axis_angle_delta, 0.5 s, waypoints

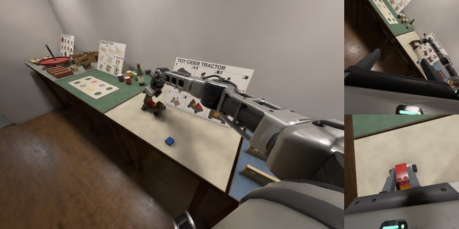R 715 -170 75, 49 30 -82, 52 -86 0, 30. L 333 411 372, 72 -55 -44, -39 -83 40, 110. Base. Head -26 40. Camera 115 -37 453, 68 -34 -65, -44 -90 0

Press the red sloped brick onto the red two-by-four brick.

right position: -0.4 -0.2 -2.7; rotation: -0.35 0.94 0.01 2.8; gripper: 2.1
left position: 0.1 0.0 0.0
base: 0.0 0.0 0.0
head: 0.1 0.0
